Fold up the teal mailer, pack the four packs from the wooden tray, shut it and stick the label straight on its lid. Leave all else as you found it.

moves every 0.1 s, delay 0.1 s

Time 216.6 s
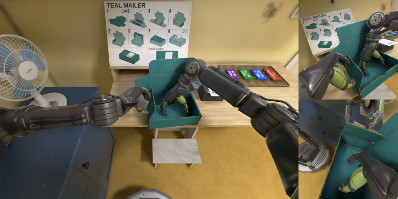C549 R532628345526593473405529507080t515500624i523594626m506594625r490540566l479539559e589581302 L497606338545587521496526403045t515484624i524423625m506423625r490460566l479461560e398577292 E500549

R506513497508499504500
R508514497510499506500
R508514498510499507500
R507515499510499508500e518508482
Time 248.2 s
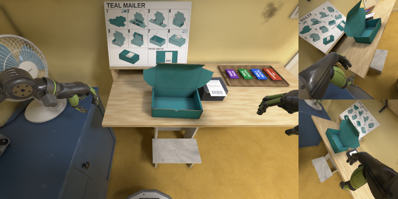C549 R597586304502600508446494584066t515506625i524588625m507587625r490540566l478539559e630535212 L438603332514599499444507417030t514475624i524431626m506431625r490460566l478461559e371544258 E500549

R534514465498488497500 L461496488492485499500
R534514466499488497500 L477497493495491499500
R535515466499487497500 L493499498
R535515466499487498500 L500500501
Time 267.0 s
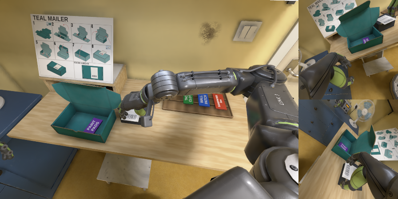C546 R489605330504599513404500528063t515508624i524586626m506585625r490540566l478539559e583562330 L391603284518598501504500400030t514475624i524431626m506431625r490460566l478461559e376550184 E474546

R550499516
R548501520500499499500
R545502526500498499500
R543503529
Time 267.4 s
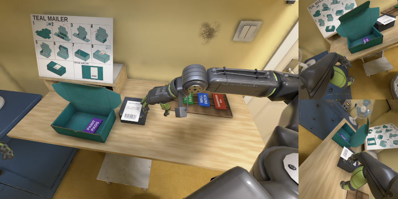C546 R510606339504599514404500526063t515508624i524586626m506585625r490540566l478539559e604558316 L390603284518598501504500400030t514475624i524431626m506431625r490460566l478461559e375550184 E474546

R541504531500498500500
R539505533500498500500
R538506535500498500500
R536507536500497500500
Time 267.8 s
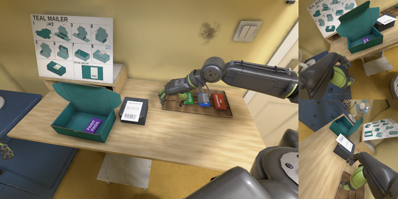C546 R527608353503599513403500524063t515508624i524586626m506585625r490540566l478539559e613555305 L390603284518598501504500400030t514475624i524431626m506431625r490460566l478461559e375550184 E474546

R535507538501497499500
R533508538501498499500
R533510538500498500500
R532512537500497500500
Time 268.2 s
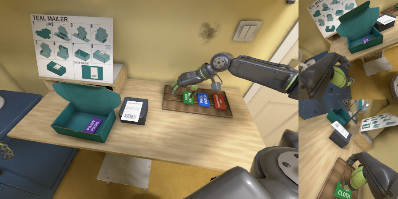C546 R542612370503599513402500520063t515508624i524586626m506585625r490540566l478539559e613556305 L390603284518598501504500400030t514475624i524431626m506431625r490460566l478461559e375550184 E474546

R530517534501497499500
R527525530501498499500
R520523522e489506513
R509510509
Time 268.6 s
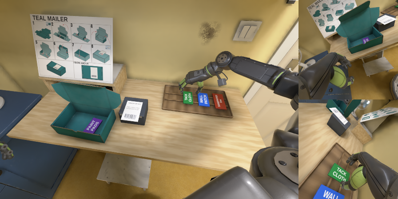C546 R554621385502599513401500516063t515508624i524586626m506585625r490540566l478539559e608559311 L390603284518598501504500400030t514475624i524431626m506431625r490460566l478461559e375550184 E474546

hold
hold
hold
hold
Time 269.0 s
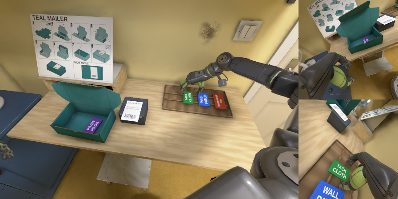C546 R556622386502599514401500516063t515508624i524586626m506585625r490540566l478539559e607559312 L391603284518598501504500400030t514475624i524431626m506431625r490460566l478461559e375550184 E474546

hold
R499499500
R499499499
hold
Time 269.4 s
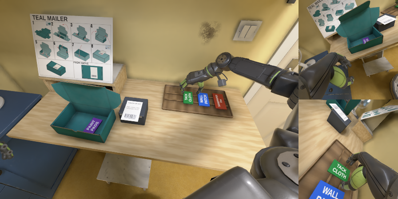C546 R555622386502599513401500516063t515508624i524586626m506585625r490540566l478539559e607559312 L390603284518598501504500400030t514475624i524431626m506431625r490460566l478461559e375550184 E474546

hold
R500499499
R499501499
R497510498500499500500
R495519496
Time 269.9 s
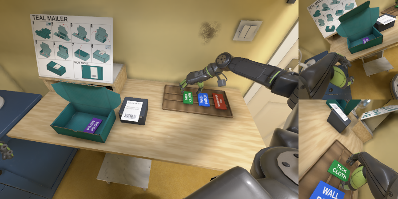C546 R555622386502599514401500516063t515508624i524586626m506585625r490540566l478539559e607560312 L390603284518598501504500400030t514475624i524431626m506431625r490460566l478461559e375550184 E474546

R496521497
R497518498
R499513498
R500509498
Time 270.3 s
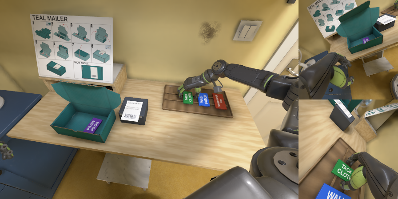C546 R553631386502599513401500515063t515508624i524586626m506585625r490540566l478539559e605562313 L390603284518598501504500400030t514475624i524431626m506431625r490460566l478461559e375550184 E474546

hold
hold
R501506499
hold
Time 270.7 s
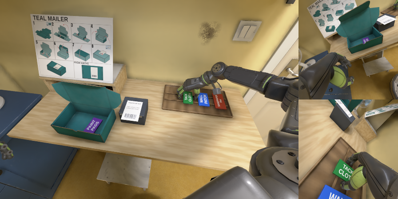C546 R553632386501599514401499516062t515508624i523585626m506585625r490540566l478539559e605563314 L390603284518598501504500400030t514475624i524431626m506431625r490460566l478461559e375550185 E474546

Rt500506500i500495500m500494500
R502503499t500512500i500488500m500488500
R501501499m500488500
R502500499t501511500m500495500
Rt500498500i500489499m500500499
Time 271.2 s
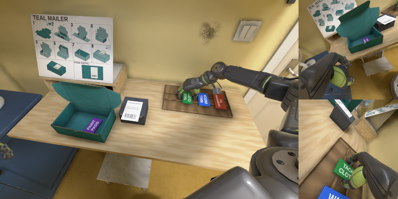C546 R553632386501599514401499515051t515514624i523582626m506577626r490540566l478539559e605563314 L390603284518598501504500400030t514475624i524431626m506431625r490460566l478461559e375550184 E474546

Rt500505499i500500499m500495498
Rt501512498i500498499m500491497r500500497l501501498
Rt501519497i499496499m500489497
Ri499494500r500500497l501500497
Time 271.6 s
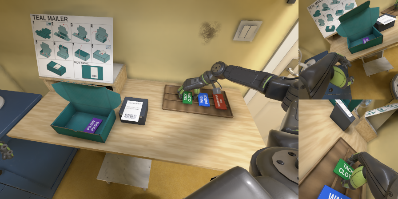C546 R553632386502599514401499515049t515515624i524579625m506577625r490540565l479539559e605563313 L390603284518598501504500400030t514475624i524431626m506431625r490460566l478461559e375550184 E474546

Rt500517497i500492499m499488497r500500497l500500498
Rl500500498
R501497498r500500497l500500498
R496479492
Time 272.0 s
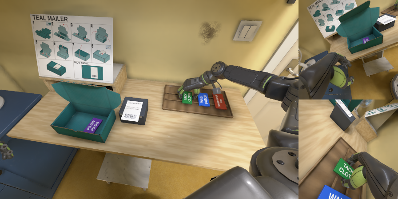C546 R553632386502599514401500515047t516516624i524578625m506577625r490540561l479540556e605563314 L390603284518598501504500400030t514475624i524431626m506431625r490460566l478461559e375550184 E474546

R488461485r500501497l501501498
R479458475500502500500
R473466467500503500500i499494500r500501498l500501498
R469475462500502500500
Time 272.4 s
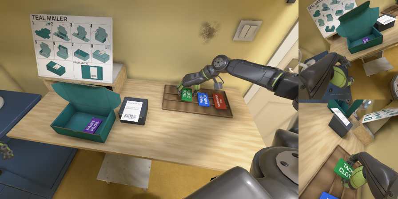C546 R548620379502599514401500517047t515516624i524578625m506577625r490541558l479540553e609558309 L390603284518598501504500400030t514475624i524431626m506431625r490460566l478461559e375550184 E474546

R467481460500502500500
R466485459500503501500t499517497r500501499l500501499
R466487459499503501500
R464489459499503500500
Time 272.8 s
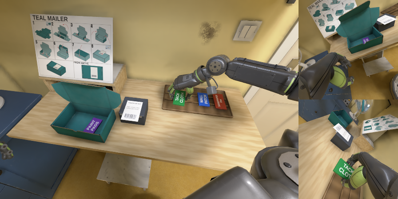C546 R534611362503599514402500521047t515516624i523578625m506577625r490542557l478541552e613555305 L390603284518598501504500400030t514475624i524431626m506431625r490460566l478461559e375550184 E474546

R463490461499503500500r499501499
R460491463499502501500e488502517
R458493466499502501500e482503523
R456494469
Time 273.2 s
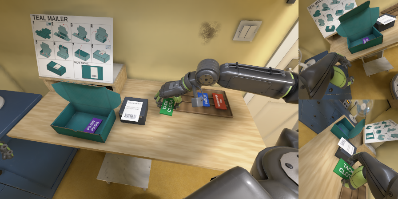C546 R518607345504599513403500525047t514516624i523578625m506577625r490543556l478542551e610556309 L390603284518598501504500400030t514475624i524431626m506431625r490460566l478461559e375550184 E474546

R454496472500502500500
R451498477500502500500
R449499482
R448500488e443509532
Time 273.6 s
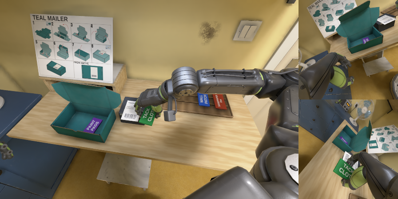C546 R497605333504599514404500527047t514516624i523578625m506577625r490543556l478542551e594560323 L390603284518598501504500400030t514475624i524431626m506431625r490460566l478461559e375550184 E474546

R447501492500501500500e440507527
R447501496e441506521
R448502500500501501500e445504515
R448503504
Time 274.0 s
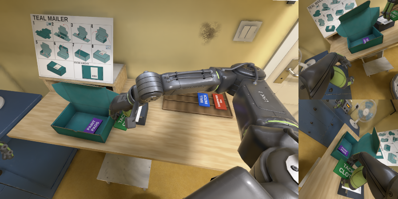C546 R474606329505599513404501528047t514516624i523578625m506577625r490543556l478542551e569564335 L391603284518598501504500400030t514475624i524431626m506431625r490460566l478461559e376550184 E474546

R449503507
R450508510
R453515512
R460526512
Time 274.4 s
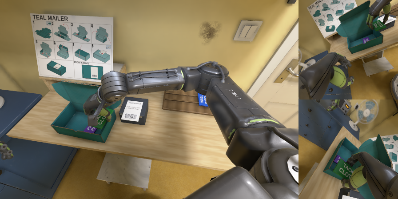C546 R450609332505599513404501529047t514516624i523578625m506577625r490543556l478542551e545565337 L391603284518598501504500400030t514475624i524431626m506431625r490460566l478461559e376550184 E474546

R468535512
R480538511
R491536509e490515494
R498529506
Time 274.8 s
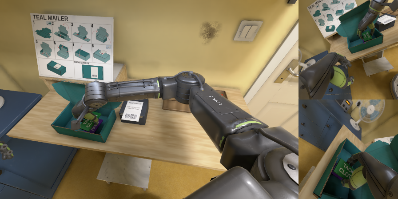C546 R436620336505599513404501529047t514516624i523578625m506577625r490543556l478542551e532573334 L391603284518598501504500400030t514475624i524431626m506431625r490460566l478461559e376550184 E474546

R502520504
R502510502
hold
hold
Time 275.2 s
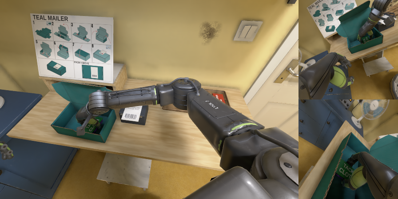C546 R434632339504599513404500529047t514516624i523578625m506577625r490543556l478542551e531577332 L391603284518598501504500400030t514475624i524431626m506431625r490460566l478461559e376550184 E474546

hold
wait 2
R503498500
hold
hold
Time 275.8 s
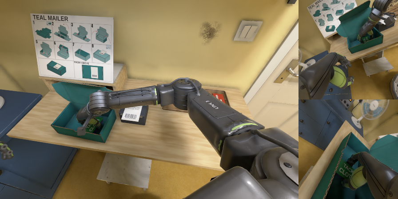C546 R434632339504599513404500529047t514516624i523578625m506577625r490543556l478542551e531577333 L391603284518598501504500400030t514475624i524431626m506431625r490460566l478461559e376550184 E474546

hold
Rt500509499i500497500m500494499
Rt500501500i500499500m500499500
R502499499t500498500i500502500m500502500
Rt500496500i500504500m500504500
Rt500494500i500508500m500508500r500499502l500499501
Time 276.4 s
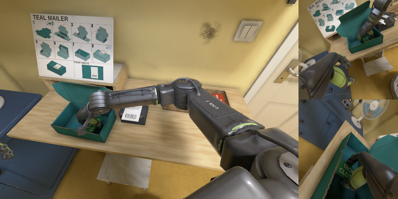C546 R434632339504599513404500529050t514514624i523579626m506578626r490543556l478542551e532577333 L391603284518598501504500400030t514475624i524431626m506431625r490460566l478461559e376550184 E474546

R501499500t500494500i500506500r501497503l500500503
Rt501497500i500503500m500504500r500498506l500499504
Rr500499504
Rl501497504
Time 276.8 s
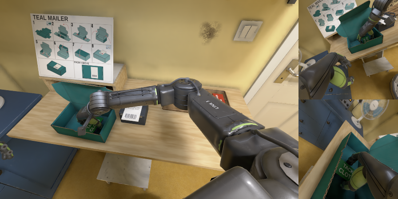C546 R435632339504599513404500529063t514508624i523586626m506586626r490540559l478541554e532577333 L391603284518598501504500400030t514475624i524431626m506431625r490460566l478461559e376550184 E474546

Rr500500502l501498503
Rr500500502l501499503
Rr500500502
Rr500500502l500500502
R501486499t500498500i500502500m501502500r500500502l500500501
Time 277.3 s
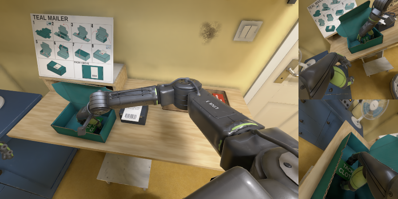C546 R434632339504599513404500529063t515508624i523586626m506586626r490540564l479539559e532577333 L391603284518598501504500400030t514475624i524431626m506431625r490460566l478461559e376550184 E474546

R501464498r500500502
R504450495m500501500
R511451490
R524461487
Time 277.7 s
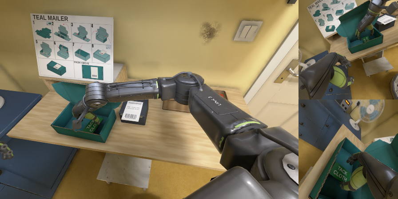C546 R435619338504599513404500529066t515507624i523587626m507587626r490540566l478539560e532571334 L391603284518598501504500400030t514475624i524431626m506431625r490460566l478461559e376550184 E474546

R540476486e533485507
R551488487
R555493488
R555495490
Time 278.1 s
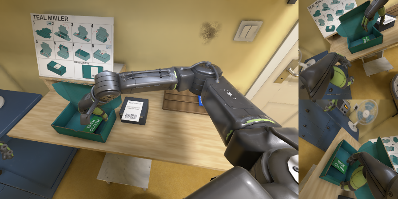C546 R450608332504599514404499529066t515506624i523587626m506587626r490540566l478539560e546565337 L391603284518598501504500400030t514475624i524431626m506431625r490460566l478461559e376550184 E474546

R556496492
R556497495
R556498499500499499500
R556498503
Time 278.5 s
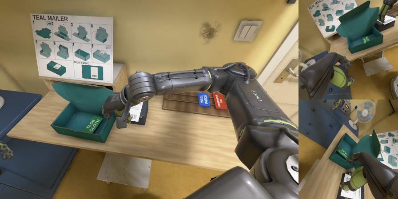C546 R474606329503599514404499529066t515506624i523587626m506587626r490540566l478539560e570564335 L391603284518598501504500400030t514475624i524431626m506431625r490460566l478461559e376550184 E474546

R556498508499499500500
R555499513499499500500
R553500517500499499500
R551501521500498499500
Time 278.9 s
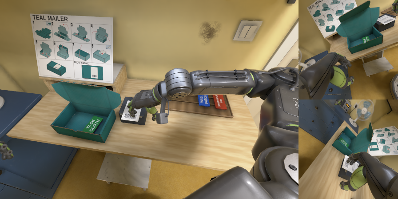C546 R498605333503599513404500528066t515506624i523587626m506587626r490540566l478539560e596560322 L391603284518598501504500400030t514475624i524431626m506431625r490460566l478461559e375550184 E474546

R550502524
R549503526500499500500
R548504527500498500500
R547505528500498500500
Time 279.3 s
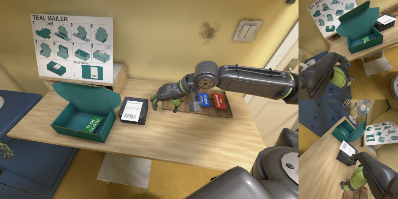C546 R517606342504599513403500526066t515506624i523587626m506587626r490540566l478539560e612555307 L390603284518598501504500400030t514475624i524431626m506431625r490460566l478461559e375550184 E474546

R546505529501498500500
R546505530501497499500
R546506530500497499500
R546507530500498499500
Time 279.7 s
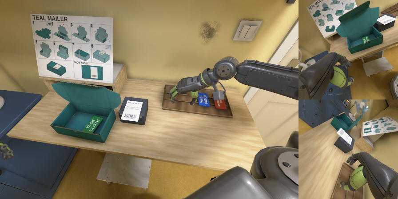C546 R540609357503599514402500522066t515506624i523587626m506587626r490540566l478539560e617553298 L390603284518598501504500400030t514475624i524431626m506431625r490460566l478461559e375550184 E474546

R545508531500498499500
R544509530500497500500
R543511530501497500500
R541516528501498499500
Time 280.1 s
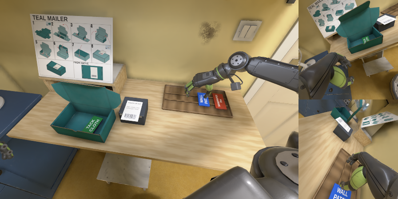C546 R560612371502599513402500518066t515506624i523587626m506587626r490540566l478539560e617553298 L390603284518598501504500400030t514475624i524431626m506431625r490460566l478461559e375550184 E474546

R537524525500498499500
R527522518
R513510508
R503501501501500499500
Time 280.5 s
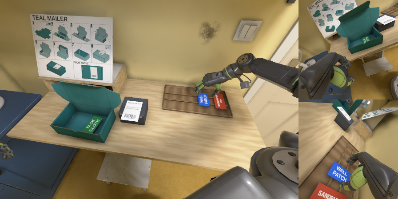C546 R575621382502599513401500515066t515506624i523587626m506587626r490540566l478539560e613557305 L390603284518598501504500400030t514475624i524431626m506431625r490460566l478461559e375550184 E474546

hold
hold
hold
hold
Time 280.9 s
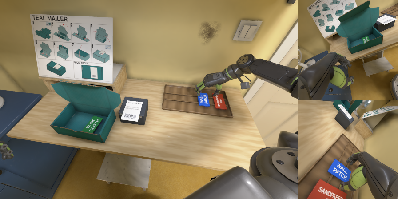C546 R576622383502599514401500515066t515506624i523587626m506587626r490540566l478539560e613557305 L390603284518598501504500400030t514475624i524431626m506431625r490460566l478461559e375550184 E474546

R498499499
hold
hold
hold
R498508499
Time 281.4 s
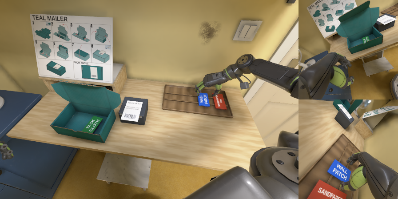C546 R576622382502599514401500515066t515506624i523587626m506587626r490540566l478539560e613557305 L390603284518598501504500400030t514475624i524431626m506431625r490460566l478461559e375550184 E474546

R496517499
R496518499500499500500
R498515499
R499512499
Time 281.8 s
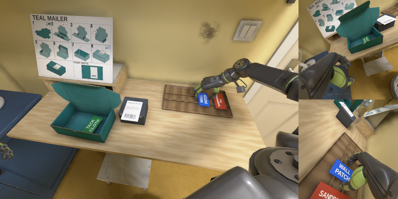C546 R574628383502599514401500515066t515506624i523587626m506587626r490540566l478539560e612559306 L390603284518598501504500400030t514475624i524431626m506431625r490460566l478461559e375550184 E474546

R500507499
hold
R500500498
hold
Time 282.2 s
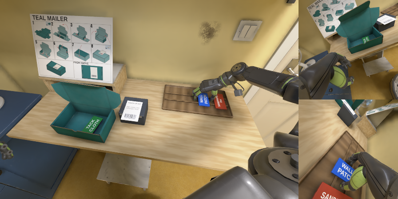C546 R574632383502599514401500515066t515506624i523588626m506587626r490540566l478539560e611560307 L390603284518598501504500400030t514475624i524431626m506431625r490460566l478461559e375550184 E474546

Ri501500500
Rt500507500i501495500m500494500
Rt500513500i501489500m500488500
Rt500513500i500488500m500488500
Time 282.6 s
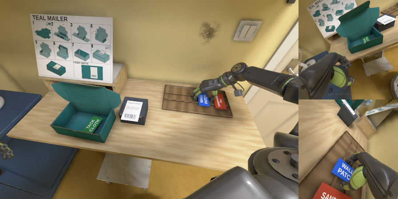C546 R574632383502599514401500515061t515510624i523587625m506584626r490540566l478539560e611560307 L390603284518598501504500400030t514475624i524431626m506431625r490460566l478461559e375550184 E474546

Rt500504500i500488500m500498500
Rt500501500i500501500m500497499
Rt500509499i500499499m500494498r500500498l501500499
Rt501517498i500496499m500491498r500500497l501500497
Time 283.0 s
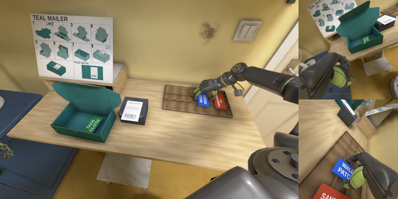C546 R574632383502599514401500515053t515512625i524581626m506580626r490540566l478539560e611560307 L390603284518598501504500400030t514475624i524431626m506431625r490460566l478461559e375550184 E474546

Rt501519497i499493499
Ri499491499m500489497r500500497l501500497
Rm500488497r500500497l501500497
hold
Rr500500497l500500498
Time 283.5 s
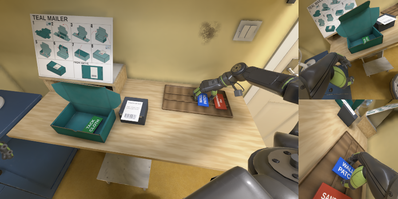C546 R574632382502599514401500515051t516515624i523581625m506580625r490540562l479539556e611560307 L390603284518598501504500400030t514475624i524431626m506431625r490460566l478461559e375550184 E474546

hold
Ri500492500r500501497l500501498
hold
hold
R492480494t499517497r500501499l500501499
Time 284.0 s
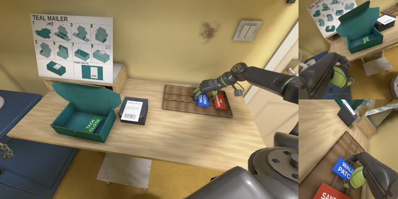C546 R574632382502599514401500515051t516515624i524581625m506580625r490540558l479540553e611560307 L390603284518598501504500400030t514475624i524431626m506431625r490460566l478461559e375550184 E474546

R482461487500501500500
R472459479500502500500
R464468473500502500500t501518497r499501499l500501499
R459476470500502500500
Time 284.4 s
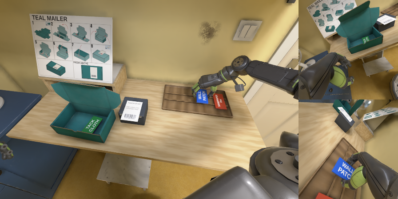C546 R567620377503599514401500516051t515515624i524580625m506580625r490541557l479541552e615555302 L390603284518598501504500400030t514475624i524431626m506431625r490460566l478461559e375550184 E474546

R458481470500502500500
R458486469500502501500r500502499
R457488468500503501500
R456490468
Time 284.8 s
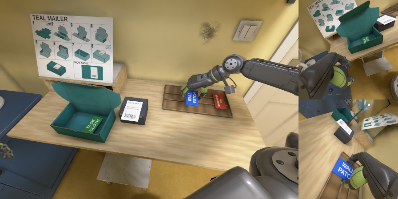C546 R549612364503599514402501519051t515515624i524580625m506580625r490542556l478542551e617553298 L390603284518598501504500400030t514475624i524431626m506431625r490460566l478461559e375550184 E474546

R456491469499502501500
R455491469499502501500
R455492470499502501500
R454493471500502501500
